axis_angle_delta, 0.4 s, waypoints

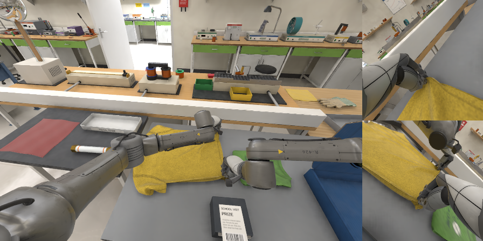R 493 -140 38, 0 1 -100, 96 28 1, 0, tips 19 53 132, 25 62 137, 8 56 135, -11 52 131. L 764 -96 36, 15 -8 -99, -87 46 -17, 0, tips 19 -54 131, 27 -63 137, 6 -59 135, -11 -53 131. Base. Head 9 40. Camera 141 10 636, 75 11 -65, 15 -99 0

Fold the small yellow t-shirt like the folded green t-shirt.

right position: 0.1 -0.9 -0.8; rotation: -0.50 0.32 -0.81 0.9; thumb: 0.4 3.2 -2.0; index: -0.5 -2.7 -1.3; middle: -0.2 -1.1 -0.6
left position: 0.1 -0.8 -0.7; rotation: 0.73 0.68 0.02 0.1; thumb: 0.3 -2.9 -1.8; index: -0.7 2.7 -1.3; middle: 0.0 1.2 -0.6
base: 0.0 0.0 0.0
head: -0.1 0.1
